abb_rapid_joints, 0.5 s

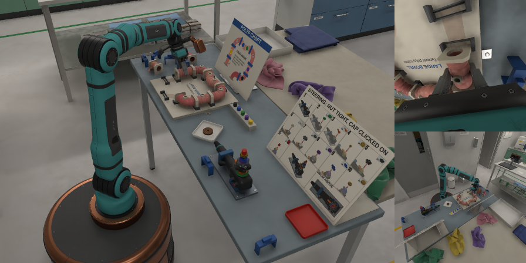R joints -22 2 105 -18 76 45, 638 164 900, 7 -30 -95, 32 91 -26, 42. Base. Camera -420 -1108 1848, 52 58 -63, 74 -67 0
MoveAbsJ [-22.3,1.9,105.1,-18.2,76.2,45.3], vmax, fine, tool0;
g_MoveTo 41.8;
Set_base [0.0,0.0,0.0];

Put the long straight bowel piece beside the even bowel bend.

MoveAbsJ [-22.3,2.1,105.2,-18.2,76.0,45.4], vmax, fine, tool0;
g_MoveTo 52.9;
